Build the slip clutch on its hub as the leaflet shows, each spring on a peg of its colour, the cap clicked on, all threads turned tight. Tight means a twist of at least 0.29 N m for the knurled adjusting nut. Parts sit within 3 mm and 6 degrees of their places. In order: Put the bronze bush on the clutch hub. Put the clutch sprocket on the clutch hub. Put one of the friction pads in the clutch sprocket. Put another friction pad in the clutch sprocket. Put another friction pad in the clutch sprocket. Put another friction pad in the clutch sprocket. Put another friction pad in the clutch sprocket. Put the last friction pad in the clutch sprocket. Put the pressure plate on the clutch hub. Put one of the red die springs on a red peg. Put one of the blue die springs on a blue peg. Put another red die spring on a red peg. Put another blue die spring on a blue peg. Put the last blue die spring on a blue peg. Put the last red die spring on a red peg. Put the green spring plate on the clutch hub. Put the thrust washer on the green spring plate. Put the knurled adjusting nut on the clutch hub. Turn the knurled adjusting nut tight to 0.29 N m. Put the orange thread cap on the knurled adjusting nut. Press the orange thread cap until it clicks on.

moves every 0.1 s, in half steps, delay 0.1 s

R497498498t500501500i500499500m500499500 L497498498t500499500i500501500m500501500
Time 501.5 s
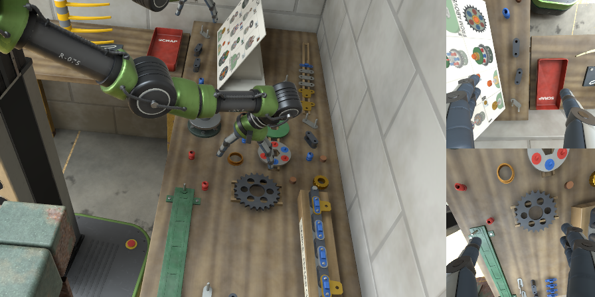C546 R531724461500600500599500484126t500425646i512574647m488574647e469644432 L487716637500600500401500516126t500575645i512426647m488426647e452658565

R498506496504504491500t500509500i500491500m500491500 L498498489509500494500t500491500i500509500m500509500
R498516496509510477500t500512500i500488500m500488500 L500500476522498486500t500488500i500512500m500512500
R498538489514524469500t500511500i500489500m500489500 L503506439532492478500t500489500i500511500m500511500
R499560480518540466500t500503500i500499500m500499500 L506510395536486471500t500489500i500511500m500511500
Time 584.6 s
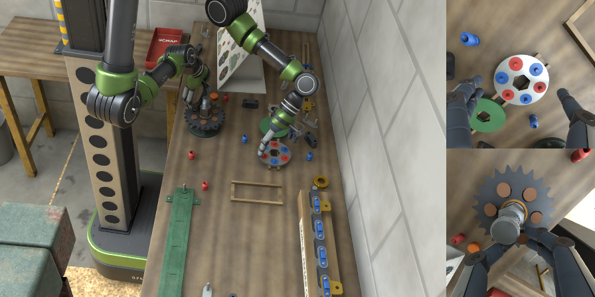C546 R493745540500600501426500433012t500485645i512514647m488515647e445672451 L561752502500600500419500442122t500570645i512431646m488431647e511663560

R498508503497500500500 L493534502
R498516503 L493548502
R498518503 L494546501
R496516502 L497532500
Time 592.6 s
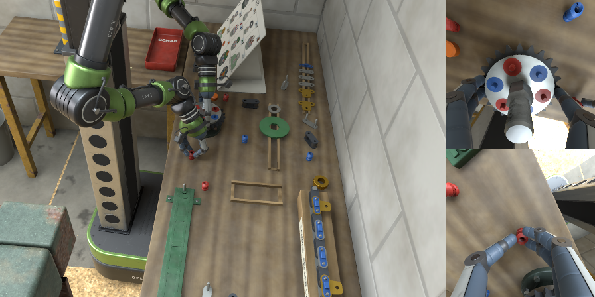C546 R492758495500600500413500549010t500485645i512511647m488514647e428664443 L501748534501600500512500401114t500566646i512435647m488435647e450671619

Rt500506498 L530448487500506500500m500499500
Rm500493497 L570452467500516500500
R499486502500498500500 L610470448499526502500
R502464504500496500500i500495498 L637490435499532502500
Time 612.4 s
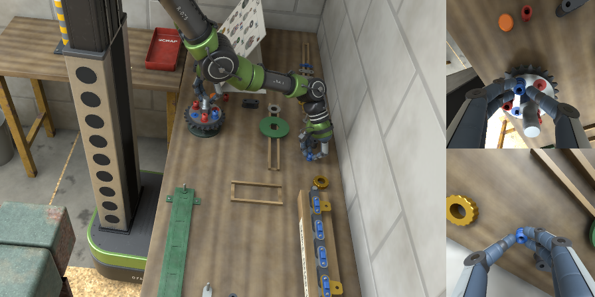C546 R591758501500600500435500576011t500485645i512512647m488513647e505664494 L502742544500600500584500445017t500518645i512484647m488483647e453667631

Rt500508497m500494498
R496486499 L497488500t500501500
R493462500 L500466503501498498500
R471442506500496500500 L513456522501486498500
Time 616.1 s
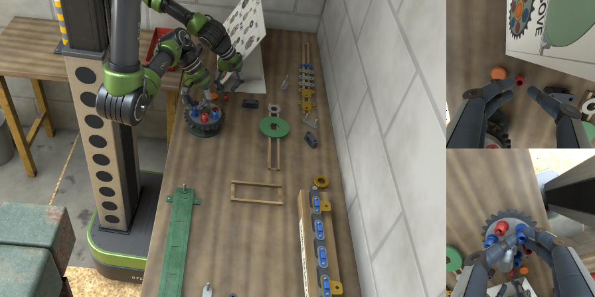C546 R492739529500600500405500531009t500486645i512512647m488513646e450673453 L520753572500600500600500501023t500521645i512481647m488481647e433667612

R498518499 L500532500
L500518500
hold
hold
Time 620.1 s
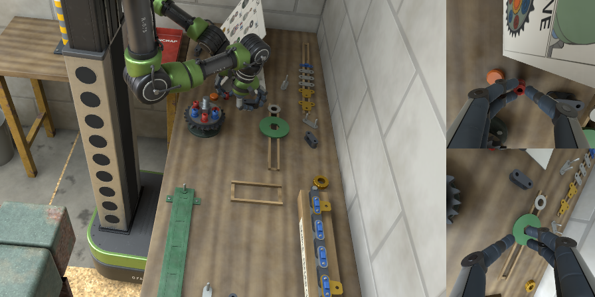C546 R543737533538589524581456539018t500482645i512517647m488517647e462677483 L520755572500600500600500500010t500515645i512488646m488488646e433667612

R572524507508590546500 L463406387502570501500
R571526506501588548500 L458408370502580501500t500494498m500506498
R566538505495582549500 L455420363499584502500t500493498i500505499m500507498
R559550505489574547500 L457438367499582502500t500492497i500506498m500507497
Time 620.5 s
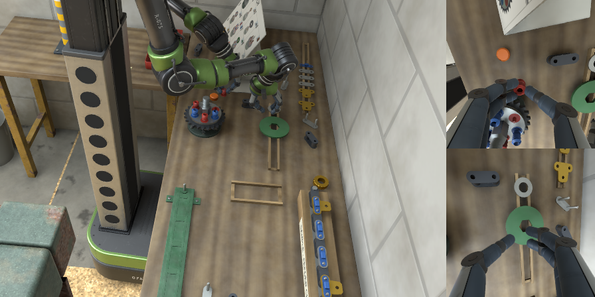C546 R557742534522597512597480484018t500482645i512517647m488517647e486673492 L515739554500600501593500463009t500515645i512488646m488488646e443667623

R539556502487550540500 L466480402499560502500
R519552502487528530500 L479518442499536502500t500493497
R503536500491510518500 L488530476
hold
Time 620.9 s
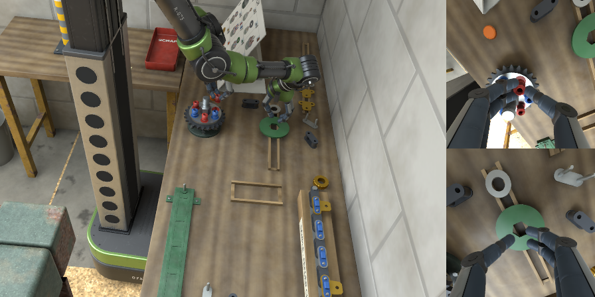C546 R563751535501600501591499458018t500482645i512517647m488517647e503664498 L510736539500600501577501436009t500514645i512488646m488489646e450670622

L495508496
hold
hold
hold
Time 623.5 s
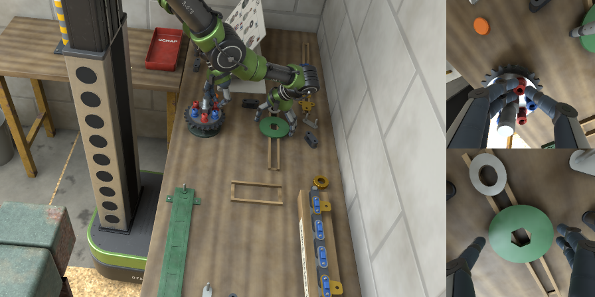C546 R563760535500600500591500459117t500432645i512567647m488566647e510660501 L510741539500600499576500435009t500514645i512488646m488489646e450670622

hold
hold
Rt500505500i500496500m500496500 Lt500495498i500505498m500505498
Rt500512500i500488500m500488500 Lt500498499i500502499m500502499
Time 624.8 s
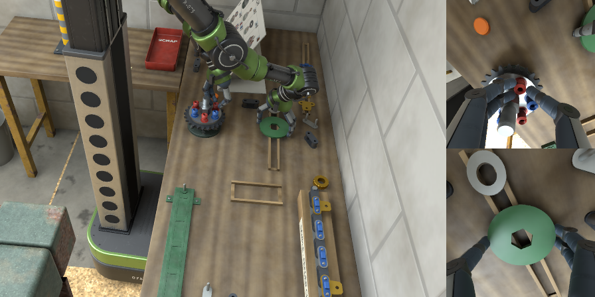C546 R563761535501600500591499459099t500443645i512559647m488560647e510660501 L510741539500600499576500435016t500518645i512484646m488484646e450670622

R498480499t500529500i500475501m500475501 L513454530501482498500i500499500
R497462500t500527500i500477501m500477501 L527458560500464500500t500501501
R488436499502504501500t500526500i500478501m500478501 L541474591500448500500
R473420500500512500500t500525500i500479501 L548490609500438500500
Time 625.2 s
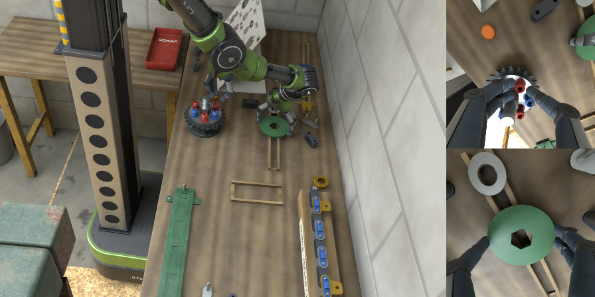C546 R563758535500600500591500459100t500442645i512559647m488559647e506663499 L513735545500600499583500444018t500518645i512483646m488483646e444668623

R440414497500528500500m500479501 L550500613501434498500
R407416497500542500500 L546506608501436498500
R380420497500554500500t500524500i500480501 L539506587501448498500
R364420498502562501500 L528506566503460500500
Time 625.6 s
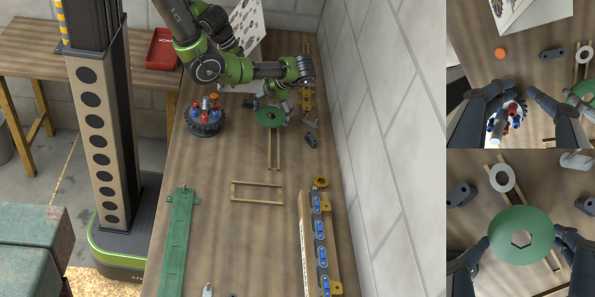C546 R556746535500600500585500448100t500442645i512559647m488559647e492670494 L520734560500600499596500472019t500519646i512483646m488483646e435666618

R357420497502566501500m500480501 L517504540503476500500
R354420498502568501500
R356420499502568501500
R356422499502566501500
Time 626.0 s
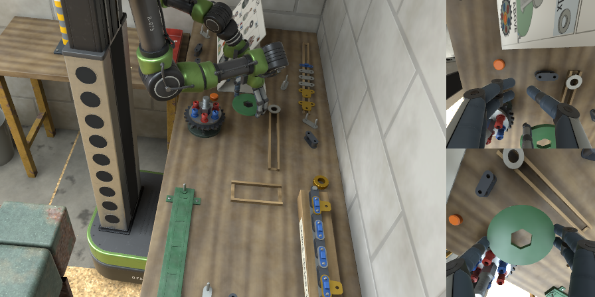C546 R530733534500600500558500418100t500442645i512559647m488559647e460678481 L524735569500600500599500490019t500519646i512483646m488483646e431666612

R363428499502564501500
R374442498502560501500
R396474499502550501500
R421510498502536501500
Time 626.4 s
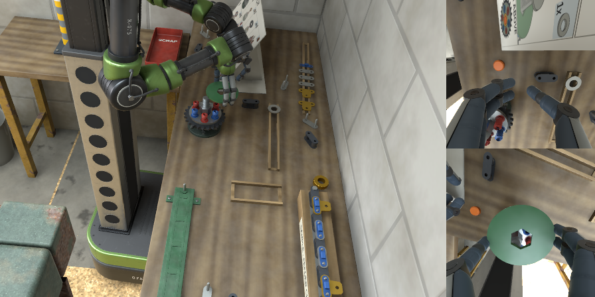C546 R509722534500600500526500403100t500442645i512559647m488559647e440675468 L524735569500600500599500490019t500519646i512483646m488483646e431666612

R451534498500522500500
R476540499
R493530500
hold
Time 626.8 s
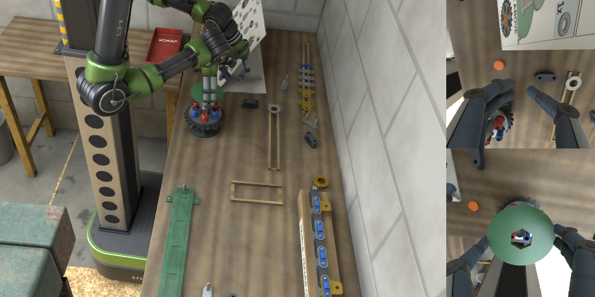C546 R501727534500600500513500401100t500442645i512559647m488559647e436673463 L524735569500600500599500490019t500519646i512483646m488483646e431666612

hold
hold
hold
hold
hold
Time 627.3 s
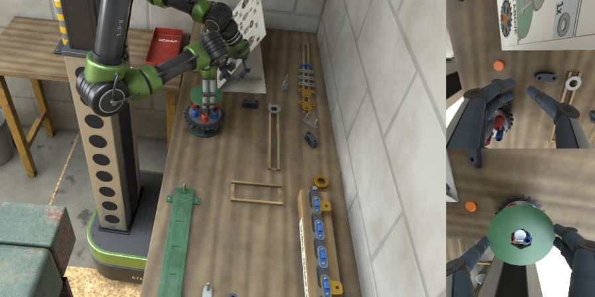C546 R501729534500600500513500401100t500442645i512559647m488559647e436673463 L524735569500600500599500490019t500519646i512483646m488483646e431666612

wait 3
R498508503498500499500
R496520505497500498500
R496538505
R499546502
R500548500
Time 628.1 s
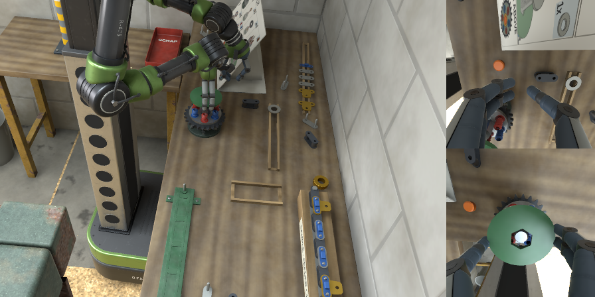C546 R500733535501600499513499401100t500442645i512559647m488559647e437673462 L524735569500600500599500490019t500519646i512483646m488483646e431666612

R500542500
R500532500
R500524500
hold
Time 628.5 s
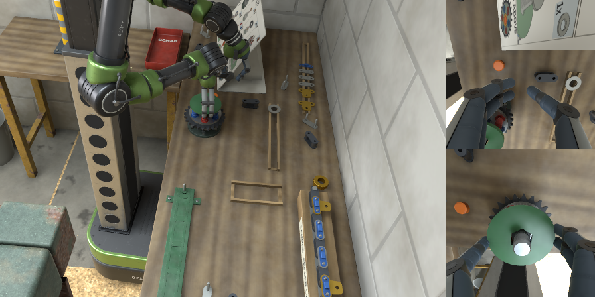C546 R500740535501600499513499401100t500442645i512559647m488559647e437673463 L524735569500600500599500490019t500519646i512483646m488483646e431666612

hold
hold
hold
R498502499t500512501i500490501m500490501 Lt500508500i500492500m500491500
Rt500501500i500500501m500500501 Lt500516500i500483500m500483500
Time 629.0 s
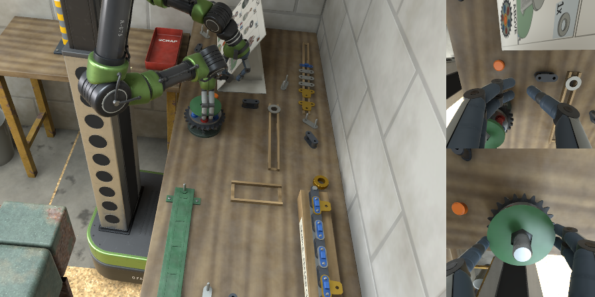C546 R500741535501600499513499401100t500442645i512559647m488559647e437673463 L524735569500600500599500490022t500520646i512481646m488482646e431666612

Rt500499500i500501500m500501500 Lt500518500i500482500m500481500
Rt500498500i500502500m500502500 Li500487500m500487500
Rt500497500i500503500m500503500
Rt500494500i500505500m500505500
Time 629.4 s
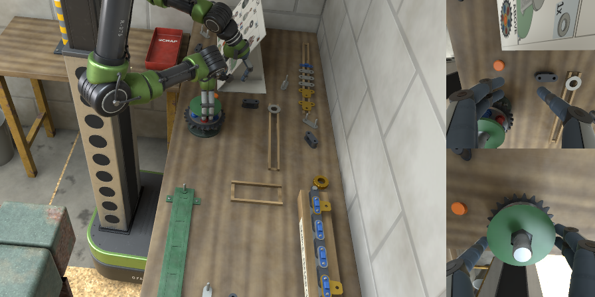C546 R500741535501600499513499401106t500439645i512562647m488562647e437673463 L524735569500600500599500490056t500537646i512464647m488464647e431666612

Rt500495501i500503500m500503500
Rt500497501i500500499m500499500
R500486500t500500501i500499500m500498500 L507498490
R503462500t500501500m500499500 L521498476
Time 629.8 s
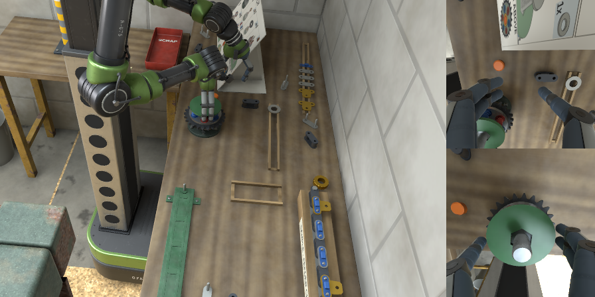C546 R500741535501600499513499401113t500434646i512564646m488564647e437673463 L524735569500600500599500490057t500538646i512463647m488463647e432667612

R522450487500508500500 L543500453
R558454463500520500500 L567500428500498500500
R595474441500534500500 L590504420
R621494426500542500500 L613510427
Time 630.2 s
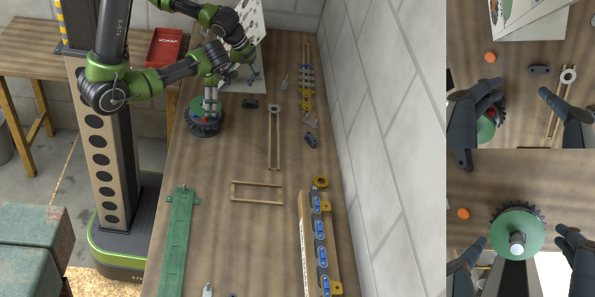C546 R507734530501600499505499400112t500435645i512564647m488564647e436674466 L533735560500600500600500491057t500538646i512463647m488463647e444672608

R631508419500546500500 L627520455500498500500
R635516414500546500500 L633530490
R635518414498548499500 L627542521500498500500
R635518414498548499500 L612556534498498499500
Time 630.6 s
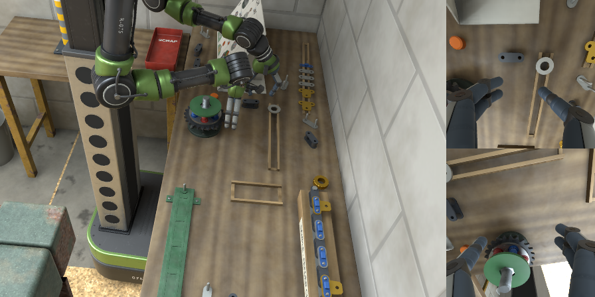C546 R529736517500600500479500402112t500435645i512564647m488564647e443676476 L554740555500600500600500492057t500538646i512463647m488463647e460677596

R635518414498548499500 L583562533
R633518413498548499500 L549564522
R633518413498548499500 L520550510
R633516413498548499500 L505530504
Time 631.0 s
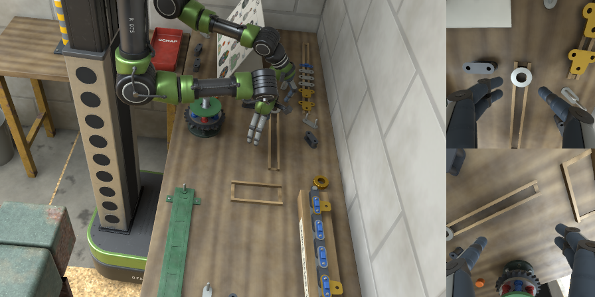C546 R551739503499600500454499411112t500435645i512564647m488564647e457678481 L565750559500600500600500492057t500538646i512463647m488463647e468678591

R635516414498548499500
R635516414500548497500 L497502500
R635518414500548497500
R634518416498546499500
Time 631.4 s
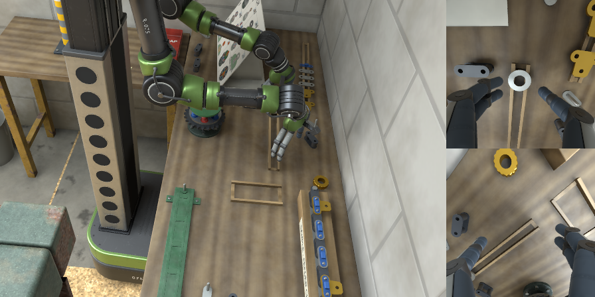C546 R573742489499600500432500427112t500435645i512564647m488564647e476676480 L565752559500600500600500492057t500538646i512463647m488463647e468678591

R629522419498544499500
R619532425498542499500
R593544440500534497500
R558554463500522497500
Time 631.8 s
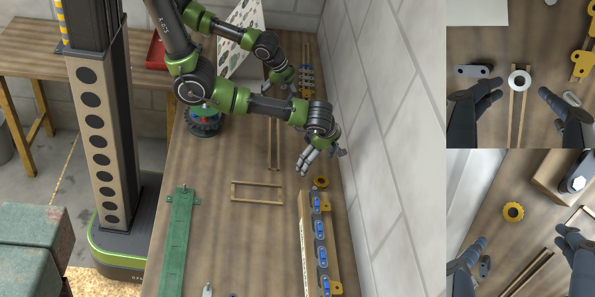C546 R593747477499600500416499445112t500435645i512564647m488564647e495670476 L565752559500600500600500492057t500538646i512463647m488463647e468678591

R525548484
R505532496
hold
hold
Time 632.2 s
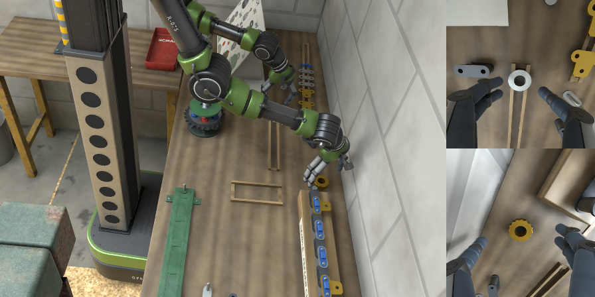C546 R597753475500600500414500449112t500435645i512564647m488564647e501667475 L565752559500600500600500492057t500538646i512463647m488463647e468678591

hold
hold
hold
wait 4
R498498503
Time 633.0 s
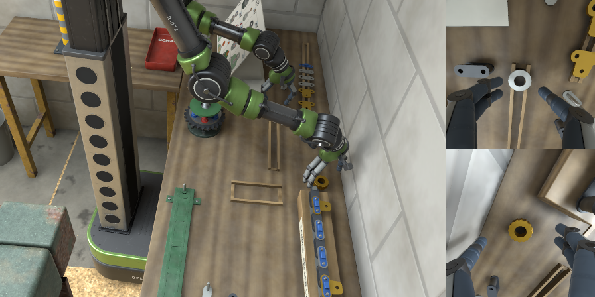C546 R597753475500600500414500449112t500435645i512564647m488564647e501667475 L565752559500600500600500492057t500538646i512463647m488463647e468678591

hold
hold
hold
L497518500
L496536502502498501500
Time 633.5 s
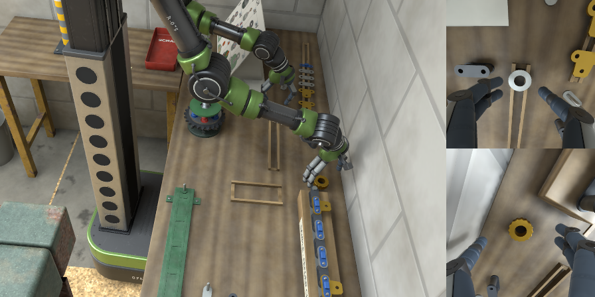C546 R597753475500600500414500449112t500435645i512564647m488564647e501667476 L565752559500600500600500492057t500538646i512463647m488463647e468678591

L496548502
L499546502
L499532502
hold
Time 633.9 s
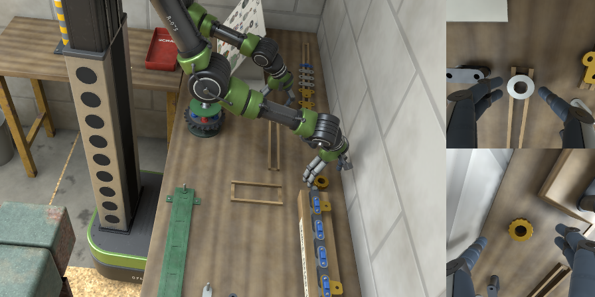C546 R597754475500600500414500449112t500435645i512564647m488564647e501667476 L565760560499600501600501493057t500538646i512463647m488463647e470678590

hold
L497500500
hold
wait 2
Lt500496500i500504500m500504500
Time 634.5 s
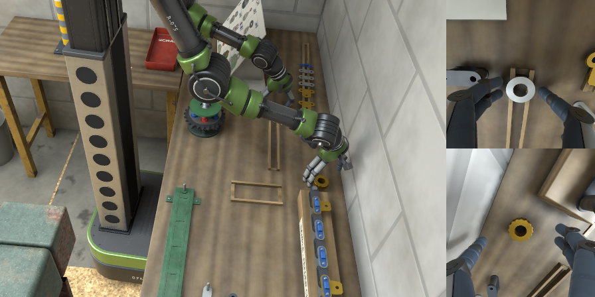C546 R597754475500600500414500449112t500435645i512564647m488564647e501667476 L565760560500600501600500493057t500538646i512463647m488463647e470678590

Lt500488500i500512500m500512500
Lt500488500i500512500m500512500
Lt500496499i500503500m500503500
Lt500494498i500504499m500505499
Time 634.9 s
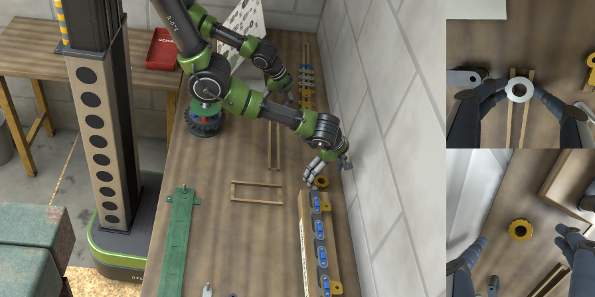C546 R597753475500600500414500449112t500435645i512564647m488564647e501667476 L565760560500600500600500493041t500530646i512472647m488471647e470678590

Lt500489497i500507498m500508498
L499494502t500489497i500508498
L497474500t500489497i500509498m500510498
L494448498t500492498i500507499m500509498
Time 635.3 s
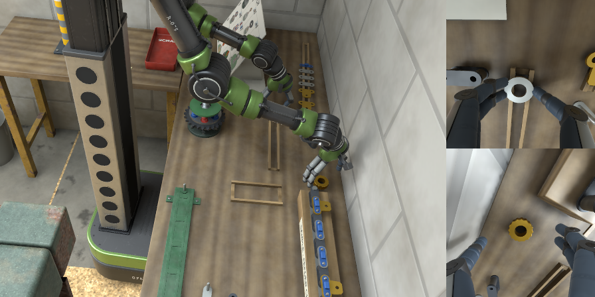C546 R597754475500600500414500449112t500435645i512564647m488564647e501667476 L565760560500600501600500493038t500527645i512472646m488471647e470678590

L467420487t500494499i500506499m500508498
L436406475
L399408461
L378416453t500492498m500508498
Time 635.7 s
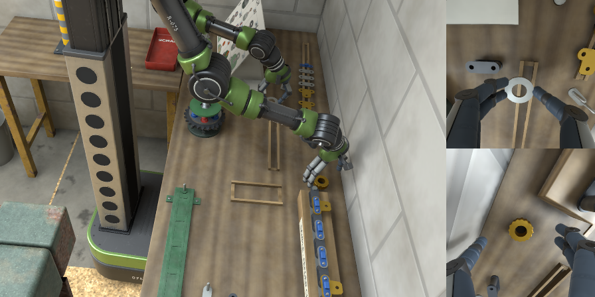C546 R597754475500600500414500449112t500435645i512564647m488564647e501667476 L557746557500600501600500493039t500528645i512473646m488472646e462677594

L363424449t500490497i500507498m500509498
L358428446t500489497i500508498m500510498
R500498500 L358430446497498500500
L358430446
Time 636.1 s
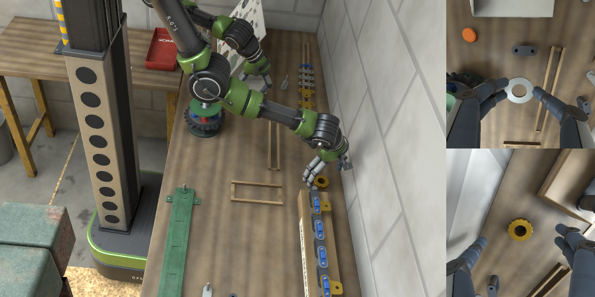C546 R596753475500600500414500449112t500435645i512564647m488564647e501667476 L535734548501600501600499493038t500528645i512473646m488472646e453674606

L358430446
L358434446
L363454446
L373482452
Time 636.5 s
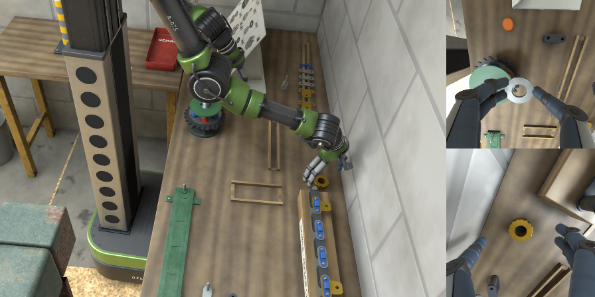C546 R597753475500600500414500449112t500435645i512564647m488564647e501667476 L513723539501600500600499494038t500528645i512473646m488472646e457672618

L407516465
L446540479
L474538491
L490524497t500494499i500505499m500508498
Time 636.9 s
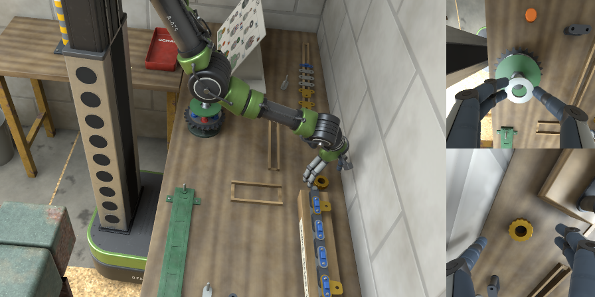C546 R597753475500600500414500449112t500435645i512564647m488564647e501667476 L501727535501600500600499494038t500528645i512473646m488472646e464673620

hold
hold
Lm500507499
hold
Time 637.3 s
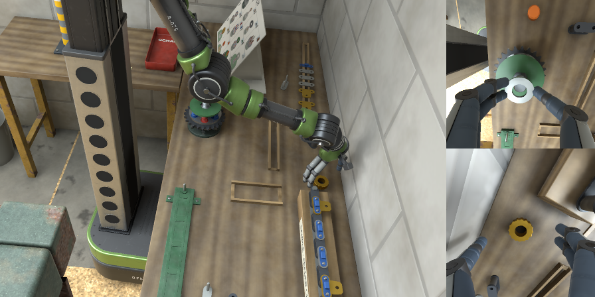C546 R597753475500600500414500449112t500435645i512564647m488564647e501667476 L501728535500600500600500494039t500528645i512473646m488472646e464673620

hold
hold
hold
R497514500t500509500i500492500m500492500 L500508500
R498532499t500512500i500488500m500488500 L500518500502498501500
